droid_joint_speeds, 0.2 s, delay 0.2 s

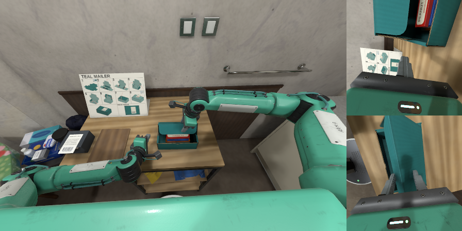R joints 80 38 -88 120 74 -78 -6, 497 -77 158, 15 20 -97, 99 -4 14, 46. L joints 36 44 -81 139 -21 -82 -12, 464 111 120, 89 -16 -43, -42 8 -90, 0. Torso joints 657. Base. Camera 133 -5 646, 67 -4 -74, -5 -100 0

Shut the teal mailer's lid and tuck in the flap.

[-0.14, 0.03, -0.30, 0.46, -1.14, 0.05, 0.54, 0.61, -0.10, 1.02, 0.21, -0.03, 0.20, 0.87, 0.35, 1.00, 0.003, 0.000, 0.000, 0.00]
